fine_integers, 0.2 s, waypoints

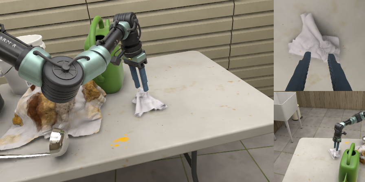R 460 -229 81, 14 -4 -99, 33 94 1, 34. Camera -149 -588 444, 75 47 -47, 47 -87 -12
46043,-22882,8103,4992,29544,-200,3361

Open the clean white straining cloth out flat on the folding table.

46221,-23372,8100,2784,29715,38,3361
